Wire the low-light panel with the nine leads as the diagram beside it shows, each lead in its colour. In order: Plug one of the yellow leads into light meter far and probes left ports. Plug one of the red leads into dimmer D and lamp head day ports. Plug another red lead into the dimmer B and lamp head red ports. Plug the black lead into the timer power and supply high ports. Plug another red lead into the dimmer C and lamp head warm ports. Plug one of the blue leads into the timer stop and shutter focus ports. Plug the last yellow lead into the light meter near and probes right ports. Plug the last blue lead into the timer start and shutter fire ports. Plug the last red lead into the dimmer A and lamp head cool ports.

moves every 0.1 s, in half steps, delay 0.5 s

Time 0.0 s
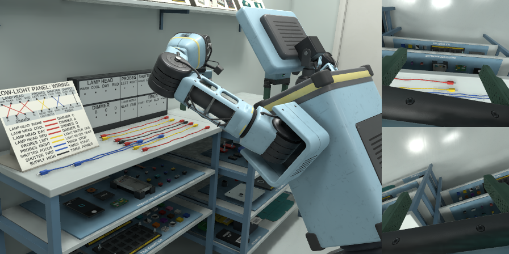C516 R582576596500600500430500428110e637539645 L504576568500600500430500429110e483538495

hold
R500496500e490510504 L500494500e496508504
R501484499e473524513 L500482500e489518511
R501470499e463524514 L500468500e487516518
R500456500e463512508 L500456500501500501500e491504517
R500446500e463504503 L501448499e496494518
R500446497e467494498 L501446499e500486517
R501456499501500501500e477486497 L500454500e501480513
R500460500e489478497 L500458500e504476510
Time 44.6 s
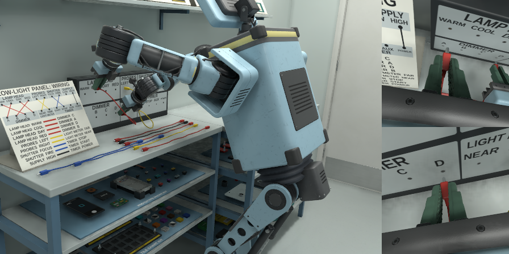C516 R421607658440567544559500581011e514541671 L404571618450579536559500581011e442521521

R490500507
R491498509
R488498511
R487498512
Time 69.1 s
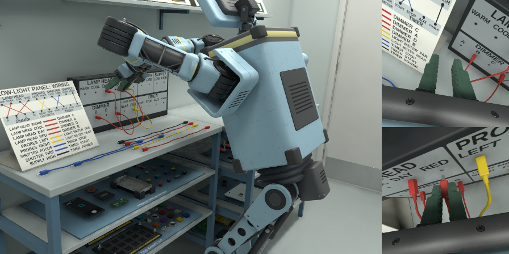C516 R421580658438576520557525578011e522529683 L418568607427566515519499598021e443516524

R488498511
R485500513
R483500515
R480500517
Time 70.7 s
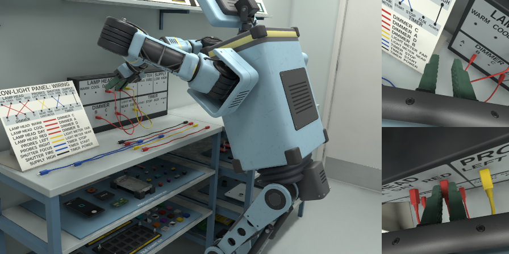C516 R418580660439577519556526579011e520531682 L418568607427566515519499598021e443516524

hold
hold
R500500500500500500500
hold
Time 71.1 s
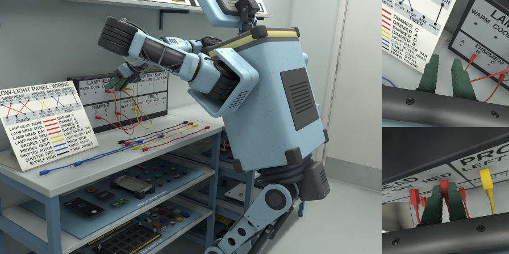C516 R418580660439577520557525578011e520531682 L418568607427566515519499598021e443516524

hold
hold
R500500500500500500510
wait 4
R504494499
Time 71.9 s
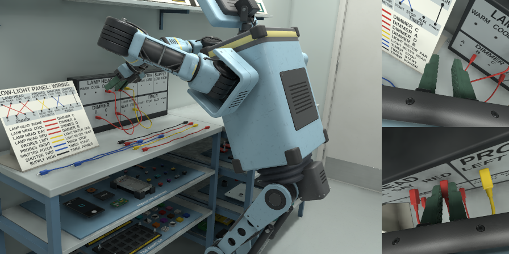C516 R418580660439576520557525578011e520531682 L418568607427566515519499598021e443516524

R510484497
R524470495
R537462493500502500515
R554470500500510500500 L503500500500498500500
R569484509500518497500 L503502500500496500515
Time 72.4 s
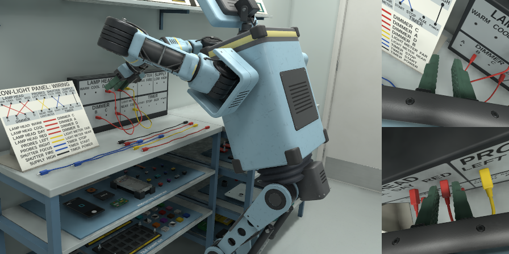C516 R418580660439576520557525578021e521530682 L418568607427566515519499598021e443516524

R578502522503528493500e526470526 L506506501500490500500
R587516531503534490500e529472523 L510510500500480500500
R593520536503536490500e526478523 L517516500500472500500
R596522537503538490500e526482523 L520520500499466498500
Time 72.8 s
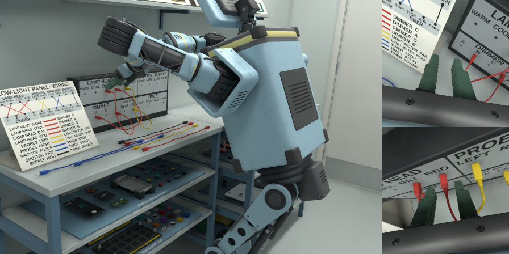C516 R426573660439576522559526576036e525524687 L418568607427566515519499598021e443516524

R596522534503538490500 L521518502500462500500
R596524534503538490500 L523520501498460501500
R597526536503538490500 L524522500497462500500
R596522534503538490500 L523520501499462498500e506498562
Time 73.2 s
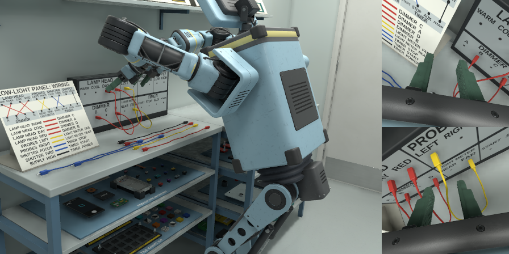C516 R445575666450578537577521561036e531519693 L420571607426567505505499600036e442515532

R598522533502540489500e520494518 L524520500500462500500e516480563
R598522533502540489500e523496518 L526518501500462500500e521474564
R598522533503538490500e522500521 L526518501500462500500e518490559
R598524533505538489500 L526520501499462498500e514500554
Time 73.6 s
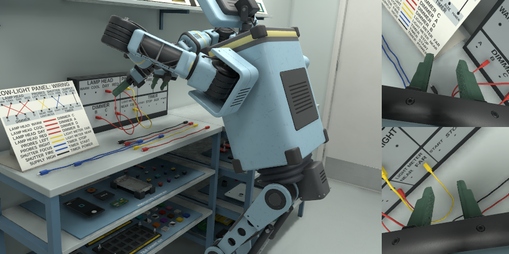C516 R467579673467580550592514537036e537517698 L425575607428567482476500597036e442515546

R592522532503538490500 L522526504499466498500e516496550
R586526529503538490500e522492514 L518536504500468500500e511508546
R560536528501536492500e507494503 L508550504500474500500e501532539
R527546527501534494500e494516502 L498564504500482500500e492544530
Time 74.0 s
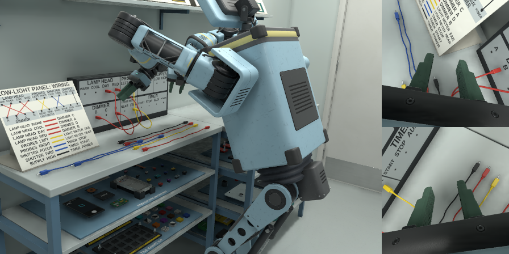C516 R488584680488580558599508510036e542516703 L431580607436567462449499586036e445512560

R497556527500532497500e478536501 L492574506502486499500e494548526
R477564526499532498500 L490578507502488499500
R469566525500530500500 L490578507500488500500
R466566525500530500500 L490578507500488500500
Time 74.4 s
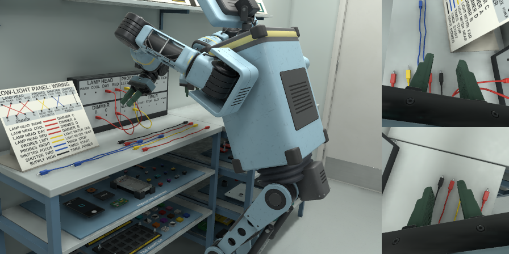C516 R506590687510579561598502482036e547515706 L435588608447566447430500571036e447515570

R466560522500526500500 L492564506500490500500
R471554518501524502500 L494548505500494500500
R481538514501516502500 L497528502
R490520507500508500500
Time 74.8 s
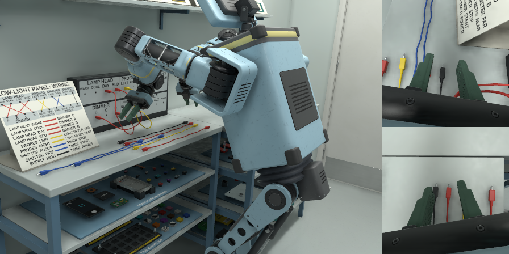C516 R502603693526579556591500458036e541525705 L433605609453567442423500563036e446527576

R494508502498504501500 L500500500
hold
hold
R504508502500500500487 L499508498500500500487
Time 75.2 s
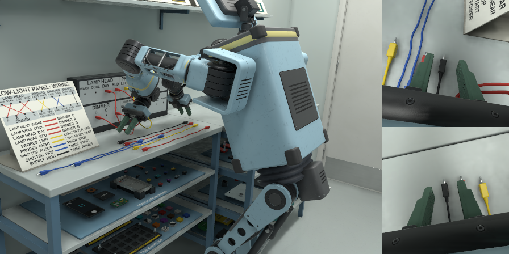C516 R496615697536578551582500443036e535536703 L431616610456567440419500559036e446536580

R505518504e499502498 L496516495
R504526505500498500500 L495524494
R504528505 L495528496
R502530503 L498530497
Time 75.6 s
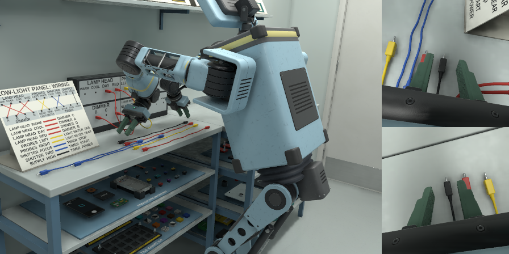C516 R496616697536579550581500441036e535537703 L431616610456567440419500559036e446536580

R501522502 L500522500
R500514500 L500514500
R500508500 L500508500
hold
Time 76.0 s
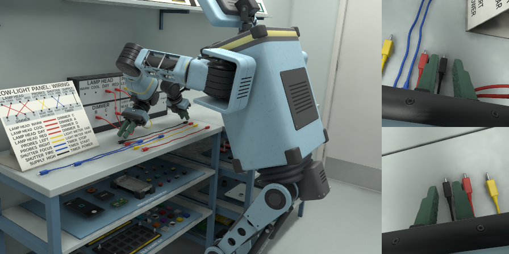C516 R497621698536579550581500442023e534539702 L431621609456567440419500559023e446539580

hold
R500502500500500500477 L500500500502500499477
hold
hold
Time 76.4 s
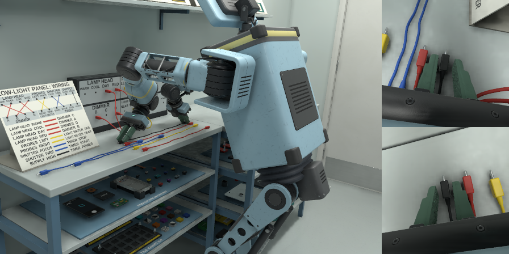C516 R497624698536579550581500442023e534541702 L430624609456567440419500559023e446541581

hold
hold
hold
R500496500 L500494500
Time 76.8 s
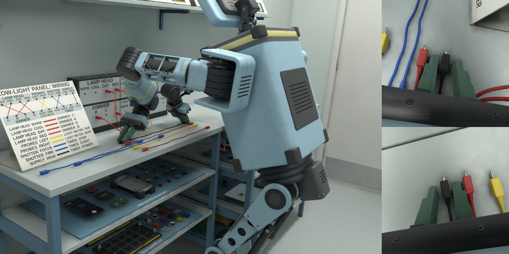C516 R497624698536579550581500442012e534541702 L431624609456567440419500559012e446541580

R502486499 L503486500
R509472491 L514472495
R519460481 L527460486498500501500
R531452475500496500500 L541454482498504501500
R540452473500490500500 L553454484498510501500
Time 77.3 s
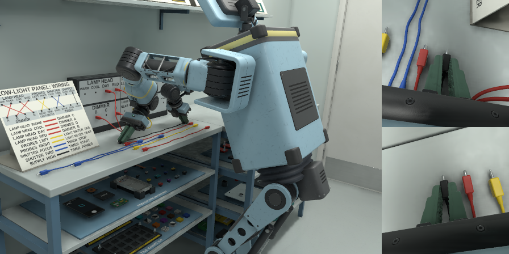C516 R497624698536579550581500442011e534541702 L431624609456567440419500559011e446541580

R539452486500482500500e528452514 L553456498498518501500
R531454502500474497500 L546460519500526500500
R522456514500468497500 L539464536500532500500
R520458520499464498500 L536468543500536500500
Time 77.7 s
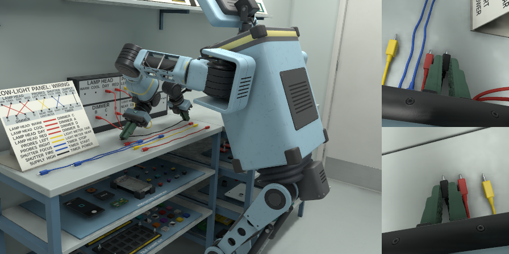C516 R499618695535579550582501442011e537535704 L435617607456567441420500560011e445535577

R518458521500464500500 L536468546500538500500
R518456521502462499500 L537468547500538500500e523470525
R518458521502462499500 L535468549500538500500e527468527
R518458524500464500500 L536470550502536499500
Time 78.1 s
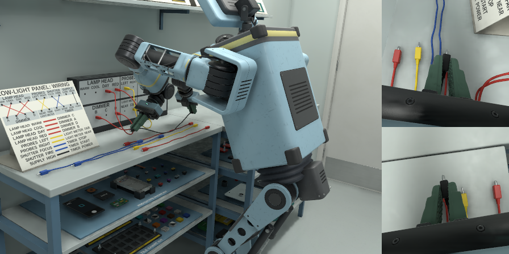C516 R507607694527579556590500457011e544526708 L445608609446567449431499572011e447528579

R515462531500466500500 L537472562507534500500
R514468539500468500500 L538480573513532501500
R512472548502470499500 L539484588520530498500
R512476553502472499500e584518528 L539486598525526497500
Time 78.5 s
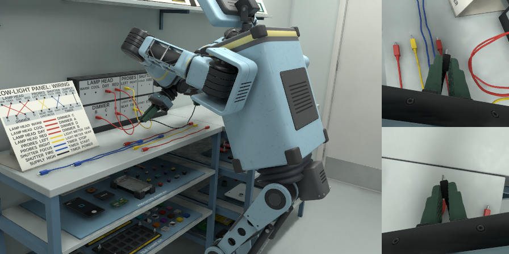C516 R511598698510579561599500484011e556518713 L454601619433567466455499589011e453522585

R511478556500474500500e594534531 L541486604528526497500e527496530
R512480558500474500500e595542525 L544486604530526498500e524498530
R512478558500474500500e593536516 L544486604530526498500e523500528
R512478558502474499500e587528508 L542486603529526496500
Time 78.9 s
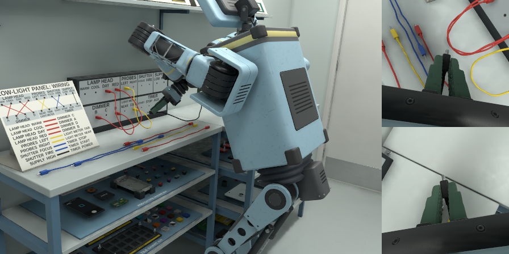C516 R515590706493579561599500510011e573515718 L462595634428568489479493597011e458519590

R510478557503474500500e584528503 L541484601529526496500
R511480556500472500500e579540500 L541486601528526497500
R512478558500472500500 L542484603529526499500
R512478558500474500500 L545484603530526498500
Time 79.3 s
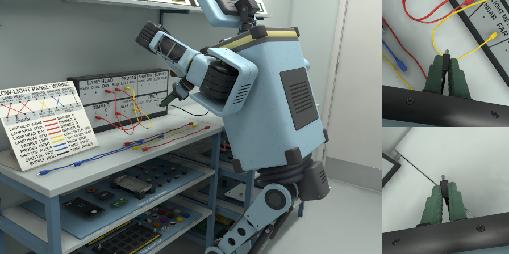C516 R517585718481579558595500531011e594523724 L472592656430569518497472596011e464519597

R511478556500474500500 L546486600529526496500
R510478555502474499500 L542486598529526496500e508548521
R506480550502476499500 L533492593525526497500e506550518
R497484544500478500500 L517502581520522498500e503554515
